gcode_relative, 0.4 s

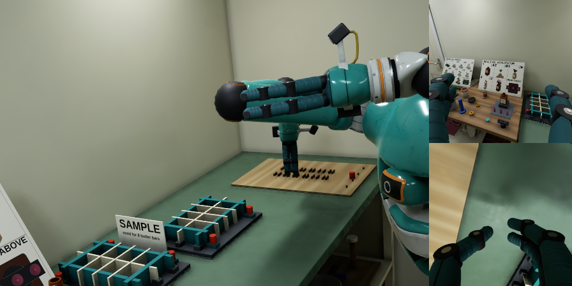R 172 -484 907, 0 1 -100, 45 89 1, 20, tips 0 -19 145, 12 18 147, -12 18 146. L 512 170 1260, 86 -50 -7, -51 -86 -8, 126, tips 0 75 145, 12 -74 147, -12 -74 147. Base. Camera 789 851 1394, -27 -93 -25, -94 31 -11

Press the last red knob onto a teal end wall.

T1 G91 G1 X-86.9 Y-24.8 Z0.1 A0.0 B-0.2 C-3.1 S20.3
